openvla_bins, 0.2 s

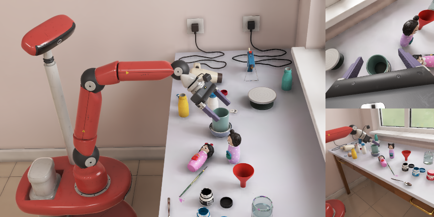R 226 6 1771, 73 68 5, -46 54 -70, 101. Camera 1942, -8 -81 -58

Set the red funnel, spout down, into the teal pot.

131 132 94 129 128 130 234
